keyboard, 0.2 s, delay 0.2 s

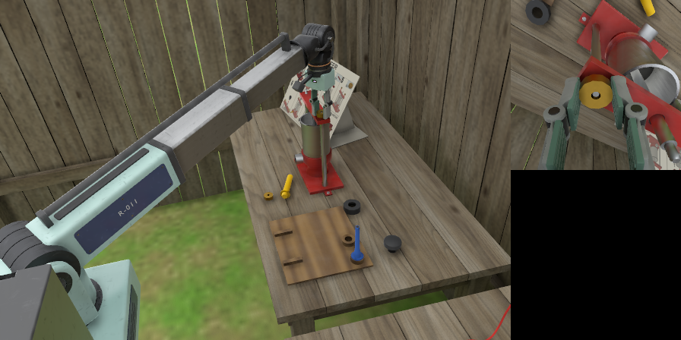R 117 648 1187, 0 100 0, -72 0 69, 29. Base. Camera 936, -7 57 81, 99 13 0

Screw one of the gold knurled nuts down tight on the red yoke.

> w1 e26 x29
